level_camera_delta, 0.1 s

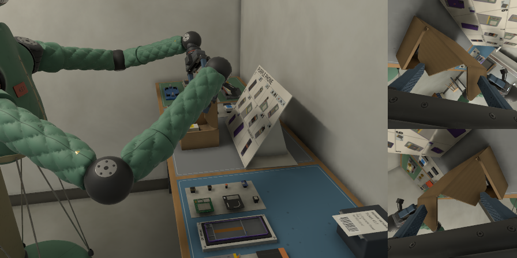R 41 436 1256, -12 67 73, -28 68 -68, 108. L 4 434 1479, 12 67 -73, 48 -69 -55, 108. Base. Camera 650, -2 41 91, 100 4 0

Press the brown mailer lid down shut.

R497500514500500500499 L502500486500500500499 B500500500
